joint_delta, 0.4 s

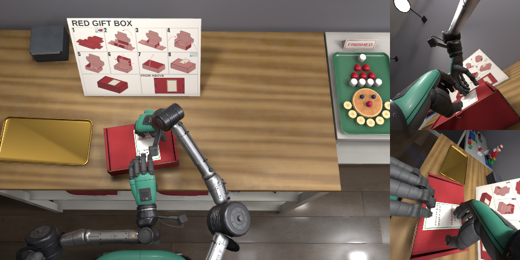R joints 74 30 -51 77 77 -88 -33, 576 -121 958, -6 -19 -98, 33 92 -20, 54, tips 15 14 124, 21 86 126, 4 81 126, -13 80 121, -27 82 109. L joints 48 2 -80 103 -53 -96 76, 483 -109 975, 82 10 -56, -55 -7 -83, 30, tips 15 -24 124, 21 -69 125, 4 -69 125, -12 -70 121, -27 -72 109. Torso joints 241. Base. Camera 203 -249 2164, 31 -1 -95, 0 -100 0

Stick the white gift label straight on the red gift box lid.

R456563486642465530685497t500500500i500494500m500499500r500500500 L520687610709759652404507t500505500i500495500m500495500r500495500l500495500 B500500500
